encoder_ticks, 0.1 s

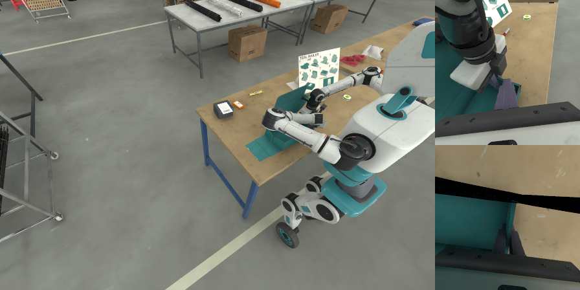R joints 89 34 -108 104 -96 72 -107, 427 -135 801, 0 0 -100, -3 -100 0, 9. L joints 89 19 -111 122 -146 45 67, 375 -120 878, 33 -63 -70, -89 -46 0, 0. Torso joints 340. Base. Camera -32 857 1721, 53 -33 -78, -53 -85 -1
3058,2432,820,3234,956,2872,833,9,3062,2261,784,3439,383,2559,2815,0,340,0,0,2048

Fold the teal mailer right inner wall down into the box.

3049,2425,815,3219,955,2868,829,8,3048,2262,770,3429,370,2552,2816,0,336,0,0,2048
